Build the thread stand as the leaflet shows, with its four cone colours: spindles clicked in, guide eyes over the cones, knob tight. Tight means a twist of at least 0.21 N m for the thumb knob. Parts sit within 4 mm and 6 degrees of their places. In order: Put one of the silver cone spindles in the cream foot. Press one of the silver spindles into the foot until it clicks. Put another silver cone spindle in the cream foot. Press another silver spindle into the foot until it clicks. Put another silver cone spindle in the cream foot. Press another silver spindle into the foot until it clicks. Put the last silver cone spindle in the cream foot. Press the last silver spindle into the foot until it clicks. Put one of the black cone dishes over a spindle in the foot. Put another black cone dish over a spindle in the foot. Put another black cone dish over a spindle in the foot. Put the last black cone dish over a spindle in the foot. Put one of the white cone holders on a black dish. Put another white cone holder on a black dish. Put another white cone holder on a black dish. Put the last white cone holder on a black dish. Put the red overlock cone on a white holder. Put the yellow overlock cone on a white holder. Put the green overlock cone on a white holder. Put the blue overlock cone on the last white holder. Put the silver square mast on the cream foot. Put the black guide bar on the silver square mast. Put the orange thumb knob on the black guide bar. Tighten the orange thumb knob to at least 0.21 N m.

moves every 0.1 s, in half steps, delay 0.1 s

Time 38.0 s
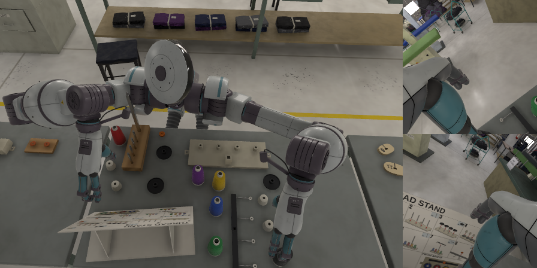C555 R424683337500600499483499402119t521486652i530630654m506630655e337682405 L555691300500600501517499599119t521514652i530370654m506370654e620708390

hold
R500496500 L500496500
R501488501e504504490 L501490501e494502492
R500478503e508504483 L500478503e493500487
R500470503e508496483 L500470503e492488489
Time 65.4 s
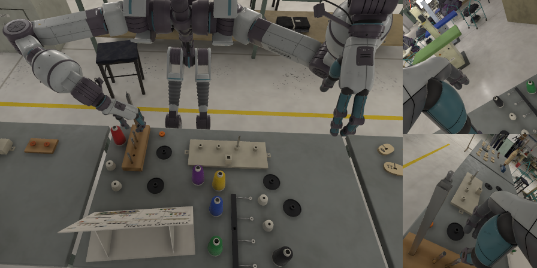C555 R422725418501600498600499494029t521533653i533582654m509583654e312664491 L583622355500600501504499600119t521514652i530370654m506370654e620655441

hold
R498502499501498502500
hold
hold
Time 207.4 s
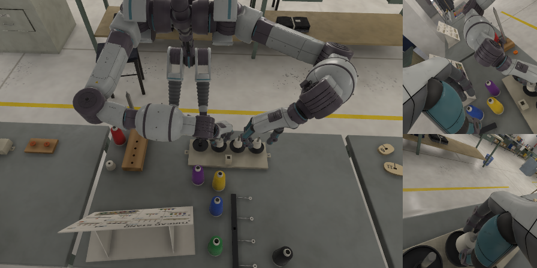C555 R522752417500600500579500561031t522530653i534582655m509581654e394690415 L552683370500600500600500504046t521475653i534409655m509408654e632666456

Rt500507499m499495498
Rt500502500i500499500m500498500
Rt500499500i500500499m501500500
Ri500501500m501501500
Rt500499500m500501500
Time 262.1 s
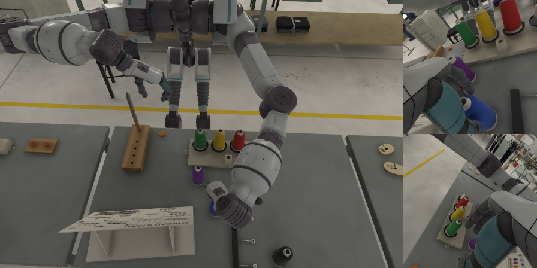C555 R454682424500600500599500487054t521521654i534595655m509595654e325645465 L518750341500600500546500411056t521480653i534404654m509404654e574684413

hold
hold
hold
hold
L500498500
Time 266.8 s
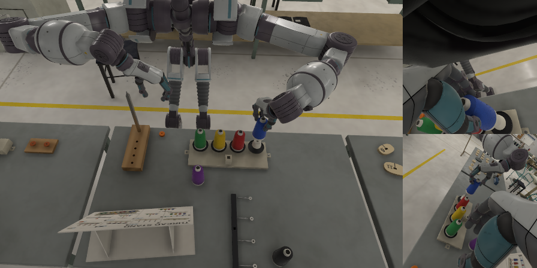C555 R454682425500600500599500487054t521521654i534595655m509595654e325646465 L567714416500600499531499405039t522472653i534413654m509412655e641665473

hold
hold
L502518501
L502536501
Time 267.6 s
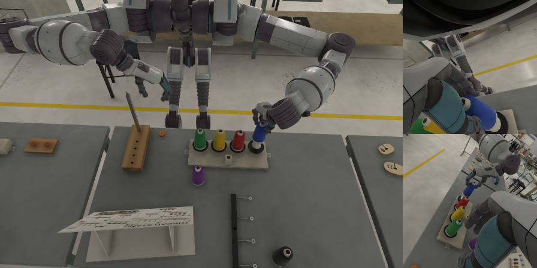C555 R454682424500600500599500487054t521521654i534595655m509595654e325645465 L568726416500600501530500405039t522472653i534413654m509412655e641669473

L500536500500500500500
L500538500
L500538500e500502500
L500536500
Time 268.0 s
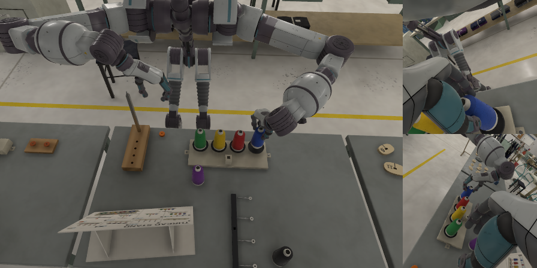C555 R454682424500600500599500487054t521521654i534595655m509595654e325645465 L568734416500600501530501405039t522472653i534413654m509412655e640671472

L502526501
L500518500
L500508500
hold
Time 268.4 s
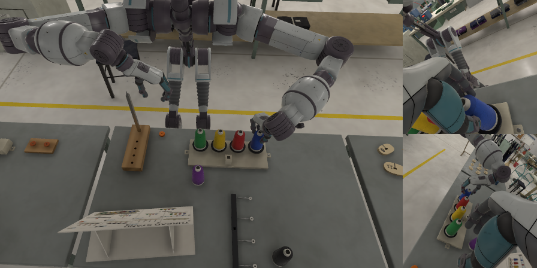C555 R454682424500600500599500487054t521521654i534595655m509595654e325645465 L568739416500600501530501405039t522472653i534413654m509412655e640672472

hold
hold
L500500500
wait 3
L500500500
hold
hold
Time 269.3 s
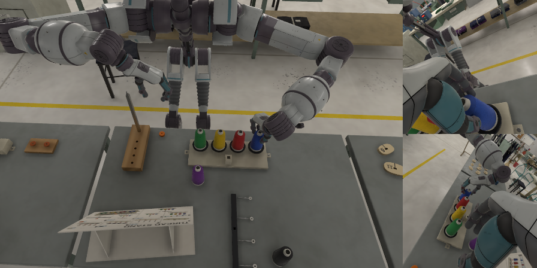C555 R454682424500600500599500487054t521521654i534595655m509595654e325645465 L568739416500600501530500405039t522472653i534413654m509412655e640672472

hold
Lt500492498i500504499m500505498
Lt500498500i500501500m500502500
Lt500501500i500499500m500499500
hold
Li500499500m500499500
Lt500501500i500499500m500499500
Lt500503500i500496500m500496500
Lt500507500i500493500m500493500
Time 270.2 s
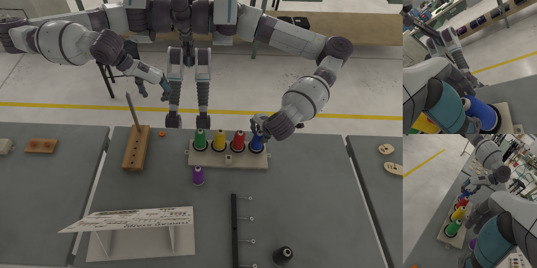C555 R454682424500600500599500487054t521521654i534595655m509595654e325645465 L568739416500600501530500405043t522474653i534411655m509410655e640672472

Lt500505500m500495500
Li500497500m500498500
hold
hold
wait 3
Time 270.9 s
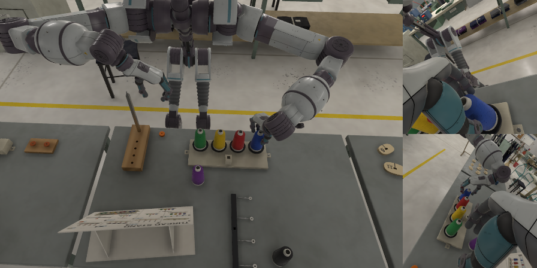C555 R454682424500600500599500487054t521521654i534595655m509595654e325645465 L568739416500600501530500405055t521480653i534405655m509404655e640672472

Re500520494
Re504536489 Le500500500
Re504542487
Re507542485
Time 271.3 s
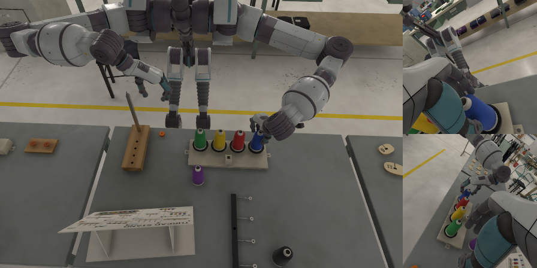C555 R454682424500600500599500487054t521521654i534595655m509595654e325651463 L568739416500600501530500405055t521480653i534405655m509404655e640672472

Re507546485
Re509542486
Re509544486
R502500501e511542485
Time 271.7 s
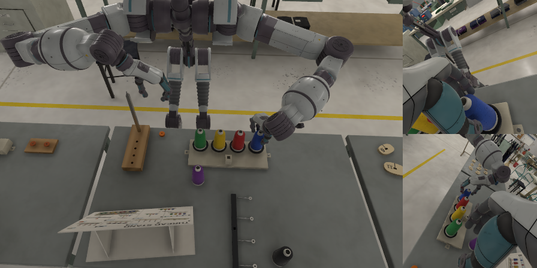C555 R454682424500600500599500486054t521521654i534595655m509595654e327660460 L568739416500600500530500405055t521480653i534405655m509404655e640671472

Re511544485
Re514548483
Re515548484
Re515550484
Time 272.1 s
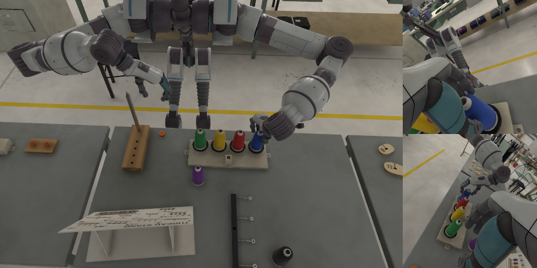C555 R454682424500600500599500486054t521521654i534595655m509595654e329670457 L568739416500600501530500405055t521480653i534405655m509404655e640672472

Re515542486
hold
hold
hold
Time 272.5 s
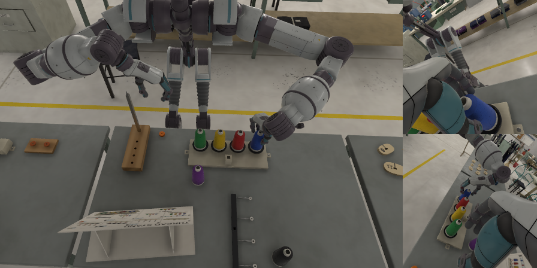C555 R454682424500600500599500486054t521521654i534595655m509595654e331675455 L568739416500600501530500405055t521480653i534405655m509404655e640672472

hold
R475500505500498500500t500504499i500495499m500497500 L500490500
R450502512500494500500t500507499i500493499m500494500 L500476500
R420502522501492498500t500505500m500491501 L498448501
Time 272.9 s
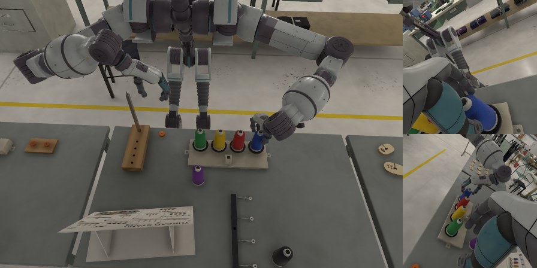C555 R450682425500600500599500488047t521524653i534591654m509592654e328675460 L568737416500600501530501405055t521480653i534405655m509404655e640671472

R402502526501492498500t500503500i500496500m500496500 L498430501500498500500
R393502528500492500500t500503500i500496500m500495500 L494428498500484500500
R398502527502490501500t500504500i500496500e445476611 L489440495500468500500
R416502520502492501500 L481452488500460500500
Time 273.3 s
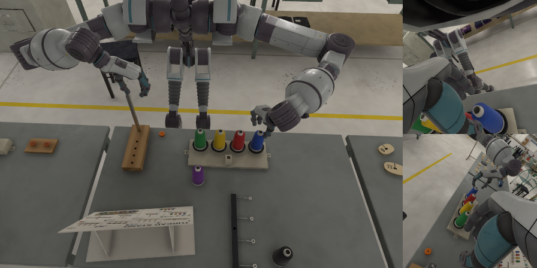C555 R429683431501600499600499495036t521529653i534586654m509585654e316673483 L566723416500600500541500409055t521480653i534405655m509404655e641668474

R439500515501494502500t500499500i500501500 L473458479500460500500
R466502508t500505499i499498500m500497499 L473464471502460501500e499486496
Rt500501500i499500500m499500500 L478466462501460502500
R499500498t500503500m500499500 L488466459499460502500
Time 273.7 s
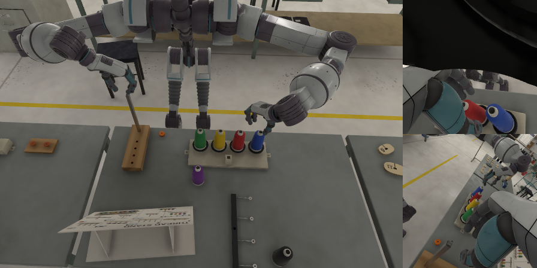C555 R421683434500600500600500497031t522532653i533584654m509583654e312671492 L561715410501600501566500424055t521480653i534405655m509404655e641665473

Rt501510498i500496499m500496499 L495468456498460501500
Rt500500501i500501500m500501500 L501466454499460502500t500499500
Rt500498501i500500501 L504466453499460502500
Rt499495501 L506468454498460499500
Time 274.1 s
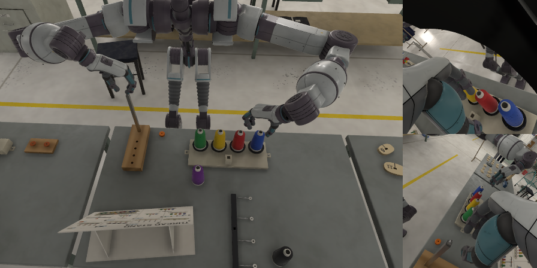C555 R421683434500600500600500497029t522534653i533584654m509583654e312671492 L561708401500600501584500447054t521479653i534405655m509404655e641664473

L508470454498460499500
L510468455498462501500
L510468453498462501500e503486505
L512468455498460499500e501484502
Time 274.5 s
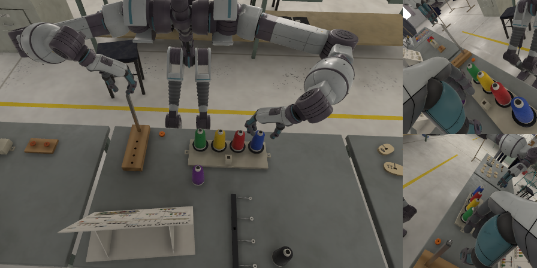C555 R421683433500600500600500497031t521532653i533584655m509584654e312671492 L562701391500600501596500472054t522479653i534405655m509404655e641662473

L512468455500460500500e501488502
L513468456499460502500e503490509
L515466457498460501500
L517466459498460499500
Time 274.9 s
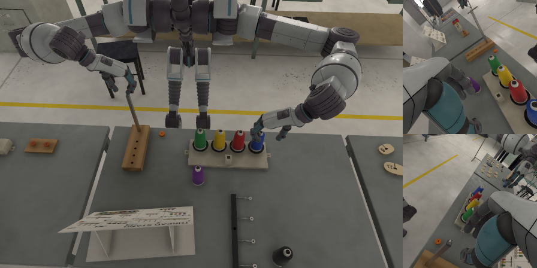C555 R421683433500600500600500497031t521532653i533584655m509584654e312670492 L565694382500600501600500501054t522479653i534405655m509404655e642660474

L518470462498460499500
L521464460498460499500
L522464463498460499500
L523464465498462499500
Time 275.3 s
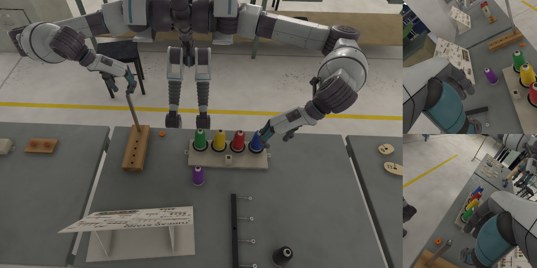C555 R421683433500600500600500497031t521532653i533584655m509584654e312670492 L569687373500600501595499530054t522479653i534405655m509404655e642658474

L522468469498464501500
L514478481498478501500
L506492494498492499500
hold
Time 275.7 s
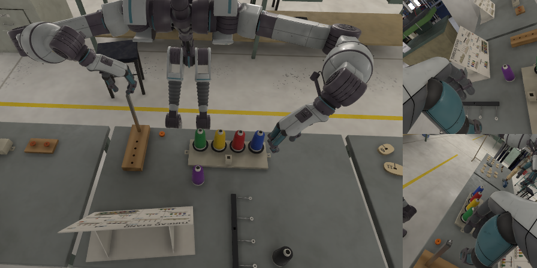C555 R421683434500600500600500497031t521532653i533584655m509584654e312670492 L572683369500600500589500546054t522479653i534405655m509404655e642657475

hold
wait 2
L500502500
hold
hold
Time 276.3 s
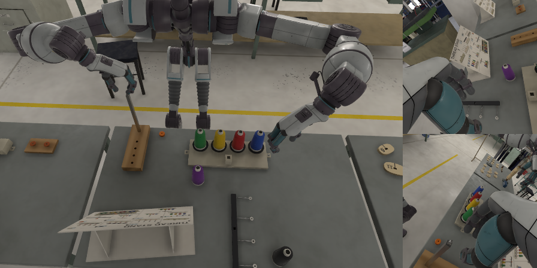C555 R421683433500600500600500497031t521532653i533584655m509584654e312670492 L572683369500600500589500546054t522479653i534405655m509404655e642657475

hold
Rt508499500i497500499m497508500
hold
Ri497500500m498508500
Rm499509500
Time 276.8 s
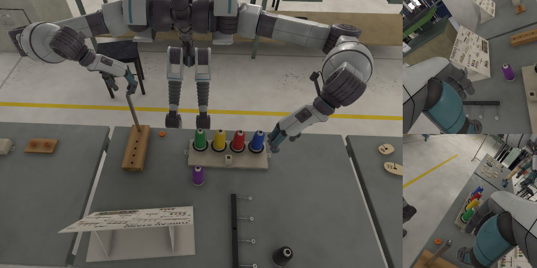C555 R421683434500600500600500497036t529531653i530584654m506592654e312670492 L572683369500600500589500546054t522479653i534405655m509404655e642657475

hold
Rm500505500
hold
hold
hold
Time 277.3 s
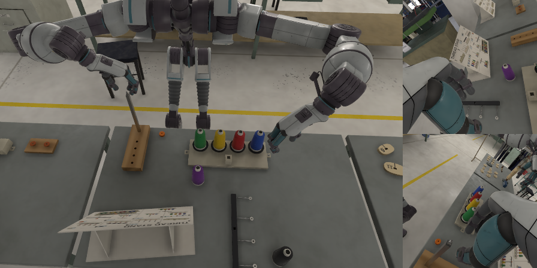C555 R421683434500600500600500497040t529531653i529584655m506599654e312670492 L572683369500600500589500546054t522479653i534405655m509404655e642657475

R499522516
R499544531
R498560527
R499564510
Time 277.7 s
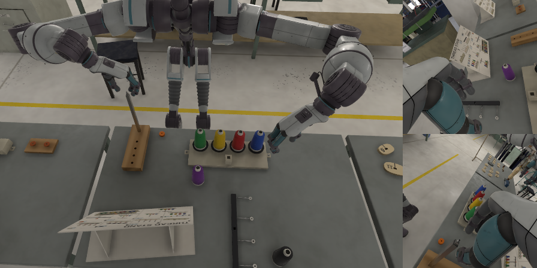C555 R421690438500600500600500497040t529531653i529584655m506599654e310670498 L572683369500600500589500546054t522479653i534405655m509404655e642657475

R500568500
R501570498
R500568500
R499564502
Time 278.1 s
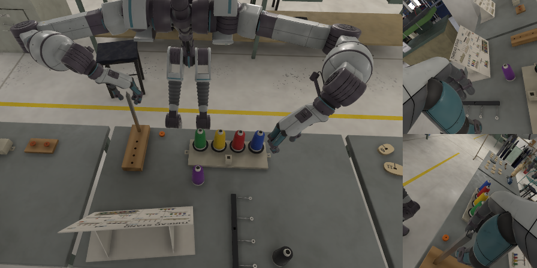C555 R421705438500600501600500497040t529531653i529584655m506599654e309672503 L572683369500600500589500546054t522479653i534405655m509404655e642657475

R499546502
R500526500
R500510500
R502504501
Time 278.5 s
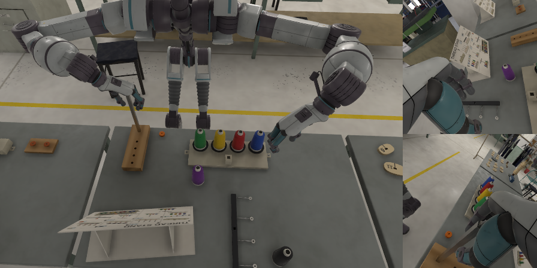C555 R421712438500600500600500498040t529531653i529584655m506599654e309673504 L572683369500600500589500546054t522479653i534405655m509404655e642657475

hold
R500500500
Rt500508500i500494500
Rt500515499i501488497
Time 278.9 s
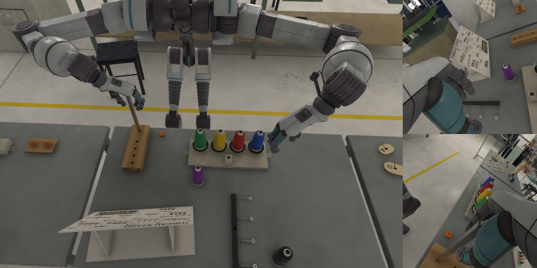C555 R421712438500600500600500498038t529533653i529582655m506599654e309673504 L572683369500600500589500546054t522479653i534405655m509404655e642657475

Rt501519496i501488496
Rt502519495i501488496
Rt502520493i500488495
Rt501520493i500488496
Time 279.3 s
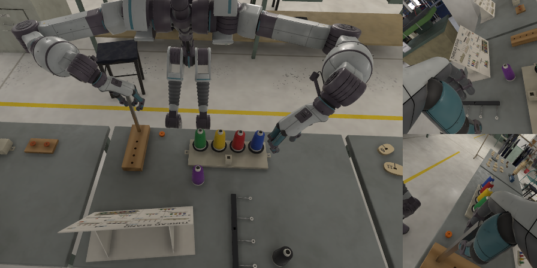C555 R421712438500600500600500498021t530546652i531575653m506599654e309673504 L572683369500600500589500546054t522479653i534405655m509404655e642657475

Rt501520492
Rt503520492
hold
hold
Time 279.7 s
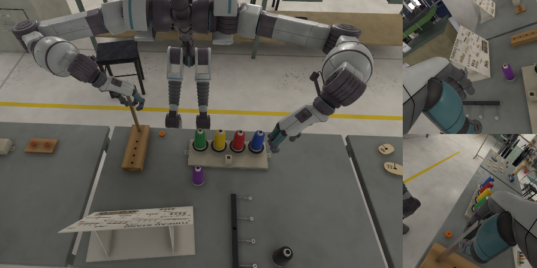C555 R421712438500600500600500498020t530548651i532576653m506599654e309673504 L572683369500600500589500546054t522479653i534405655m509404655e642657475

R500490500
R500480500
R500476500
R500474500
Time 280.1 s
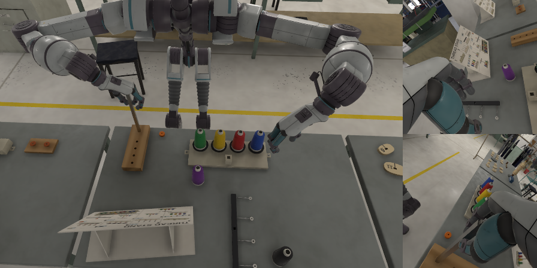C555 R421709438500600500600500498020t530548652i532576653m506599654e309673504 L572683369500600500589500546054t522479653i534405655m509404655e642657475

R500466500
R503452497500502500500
R519432485501516498500
R538416472503530497500
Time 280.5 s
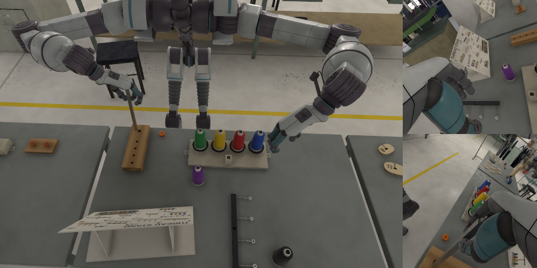C555 R422699437501600500600499493019t530549651i532577654m506599654e310672501 L572683369500600500589500546054t522479653i534405655m509404655e642657475

R554414460504536495500e522502421
R565420451504538495500e529500404 Le499496504
R571428446503538497500
R575432446503538497500
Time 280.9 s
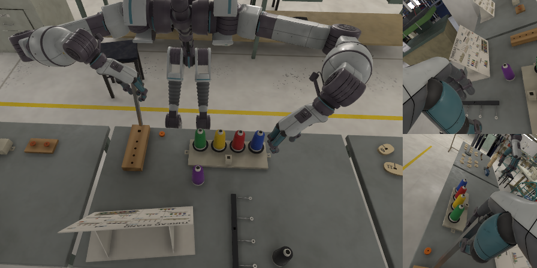C555 R435682427504600502594497466019t530549651i532577654m506599654e316673481 L572683369500600500589500546054t522479653i534405655m509404655e642657475

R579442447504538495500
R582450444504538495500
R588462443503538497500
R593472443505540497500e571476398
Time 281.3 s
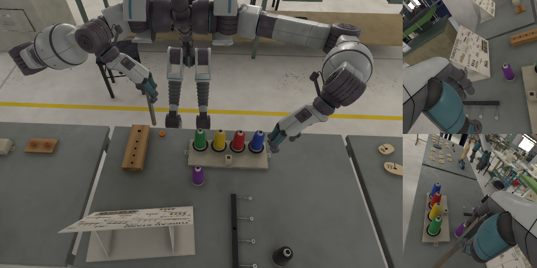C555 R452671415508600504581496442019t530549651i532577654m506599654e329670457 L572683369500600500589500546054t522479653i534405655m509404655e642657475

R597486444505540497500e577474404
R597496444503538497500e584476411
R600508447503538497500
R599516449503538497500
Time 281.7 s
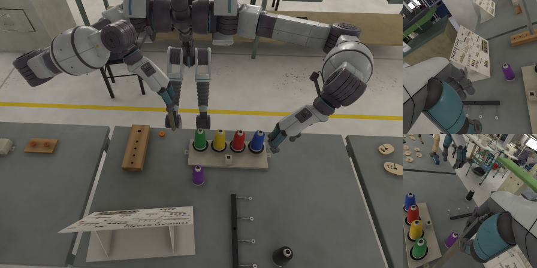C555 R472670403511599506562498421019t530549651i532577654m506599654e346665438 L572683369500600500589500546054t522479653i534405655m509404655e642657475

R600524453505538497500
R600530460505538497500
R602538467504538499500e601494437
R602546473504538499500e606498442
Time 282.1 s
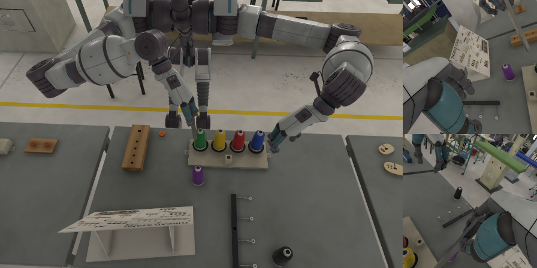C555 R493675394515599508538501408019t530549651i532577654m506599654e367663423 L572683369500600500589500546054t522479653i534405655m509404655e642657475

R600552482506538500500e606506449
R596558488507538498500e610512456
R588566492507538498500e601520464
R577572494507536498500
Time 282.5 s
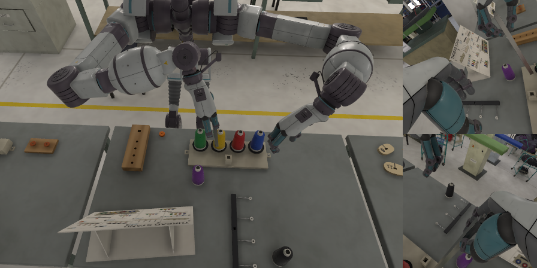C555 R513686391519598509512507401019t530549651i532577654m506599654e389665413 L572683369500600500589500546054t522479653i534405655m509404655e642657475

R554570496506528500500
R532558497504522499500
R513534500502512501500
hold
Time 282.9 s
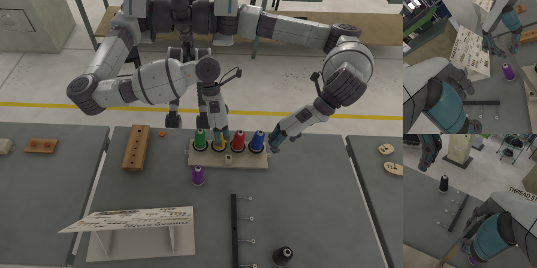C555 R521698390520597509495511401019t530549651i532577654m506599654e400671410 L572683369500600500589500546054t522479653i534405655m509404655e642657475

R498500501500500500500
hold
hold
R501504496
